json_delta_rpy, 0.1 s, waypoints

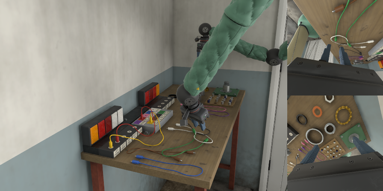R 887 5 256, 0 0 -100, 0 -100 0, 110. L 393 711 115, 10 -54 -84, 99 0 12, 28. Camera -274 1626 604, 71 -64 -30, -67 -74 -3

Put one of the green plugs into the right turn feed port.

{"right": {"position": {"x": 0.4, "y": 0.0, "z": -0.4}}, "left": {"position": {"x": -3.9, "y": -26.8, "z": -16.4}, "rotation": {"roll": -6.1, "pitch": 2.3, "yaw": 12.4}}}
